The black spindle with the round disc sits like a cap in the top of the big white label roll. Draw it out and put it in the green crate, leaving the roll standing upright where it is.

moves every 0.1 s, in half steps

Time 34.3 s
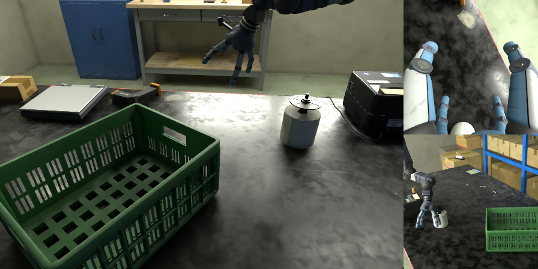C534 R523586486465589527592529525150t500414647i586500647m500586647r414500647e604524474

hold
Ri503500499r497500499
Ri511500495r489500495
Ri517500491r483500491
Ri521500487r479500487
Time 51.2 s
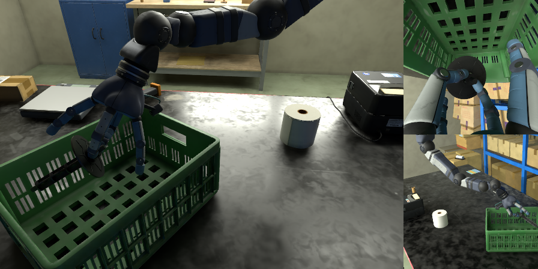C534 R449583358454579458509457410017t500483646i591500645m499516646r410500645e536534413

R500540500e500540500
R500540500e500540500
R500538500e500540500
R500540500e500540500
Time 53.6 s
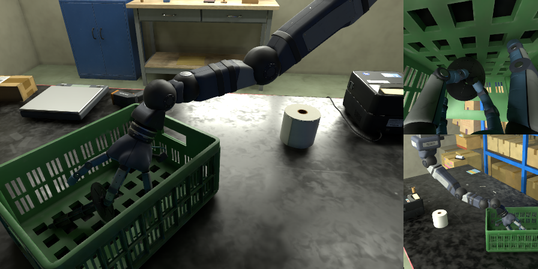C534 R449616359454579458509457410017t500483646i591500645m500516646r410500645e537560413

hold
Rt500510495m499486493
R502500502t500503498m500495498
Rt500499500m500501500
hold
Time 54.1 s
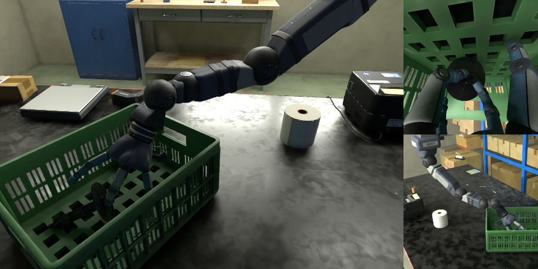C534 R449616359454579458509457410019t500482646i591500645m500517646r410500645e537560413

Rm500501500
Rt500499500
Rt500497500m500502500
Rt500492500i508500496m500508500r492500496
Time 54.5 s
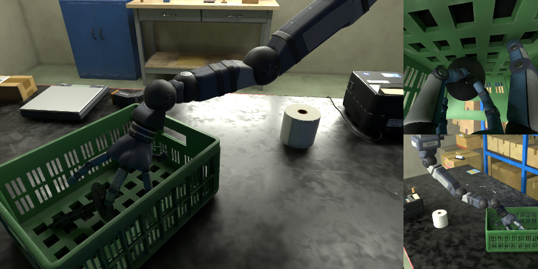C534 R449616359454579458509457410023t500480646i591500645m500519646r410500645e537560413

Rt500489500i514500492m500511500r486500492
R500498500t500488500i514500492m500513500r483500490
R504480500498498498500t500489500i511500492m500512500r487500491
R506460501t500489500i509500493m500512500r489500492
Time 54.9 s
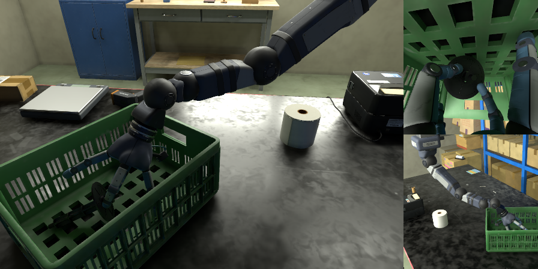C534 R450614359455579458509457410049t500467646i605500637m500532646r394500636e537560413

R497438494498498498500t500489500i508500493m500512500r492500494
R490422481496498498500t500489500i507500495m500512500
R478408476t500489500m500512500r498500498
R478406476498498498500t500489500m500512500r499500499
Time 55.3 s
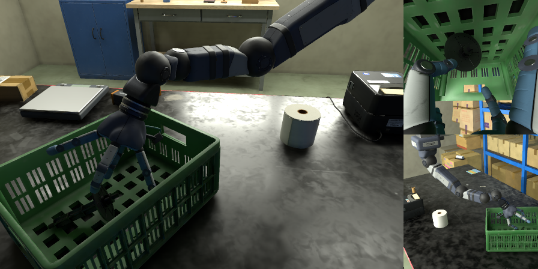C534 R447598356456578456509455411077t500453646i615500629m500546646r386500630e532553413

R480404480t500489500m500512500
R485402488502500500500t500489500i501500499m500512500r497500497
R490406497t500489500m500512500
R494414499502502500500t500488500m500512500
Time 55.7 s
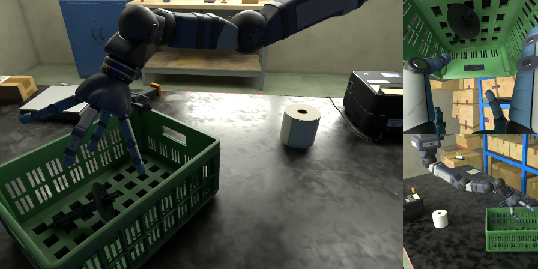C534 R444579353456578456509456411102t500441646i613500630m500558647r387500631e525538411

R494434503504502502500t500489500m500512500
R498456502t500489500m500512500
R500478502t500490501m500512500
Rt500489501m500511500
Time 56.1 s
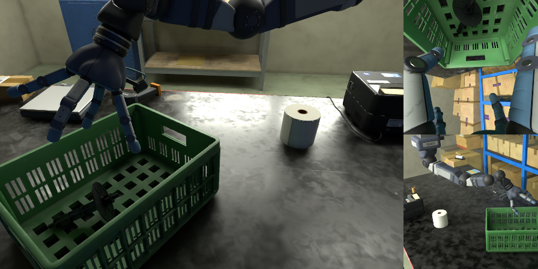C534 R443566353455579458509457410135t500424647i613500630m500575647r387500631e523531410

Rt500490500m500511499
R500500500m500507500
hold
Rt500499500
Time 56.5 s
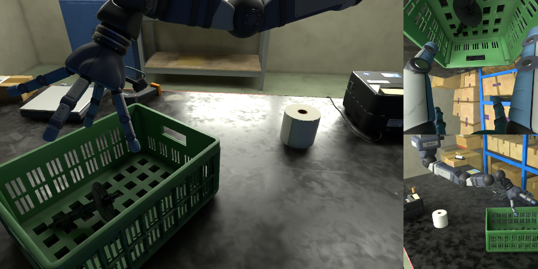C534 R443566353455579458509457410150t500415647i613500630m500586646r387500631e523531410

hold
hold
hold
hold
